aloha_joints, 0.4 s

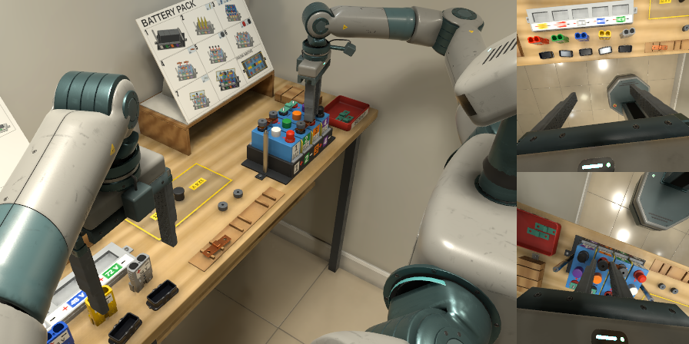R joints 109 69 -102 105 -82 94 28, 540 -459 134, -1 0 -100, -13 99 0, 31. L joints 124 56 -92 120 -60 102 -113, 451 287 292, 0 0 -100, 0 -100 0, 128. Torso joints 619. Base. Camera 81 565 803, 41 -67 -62, -85 -53 0
[2.165, 0.973, -1.612, 2.088, -1.052, 1.787, -1.975, 1.00, 1.901, 1.201, -1.779, 1.830, -1.428, 1.643, 0.487, 0.24, 0.619, 0.000, 0.000, 0.000]

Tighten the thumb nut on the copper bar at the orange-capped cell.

[2.167, 0.972, -1.612, 2.086, -1.050, 1.789, -1.976, 1.00, 1.893, 1.205, -1.763, 1.831, -1.429, 1.646, -0.544, 0.24, 0.618, 0.000, 0.000, 0.000]
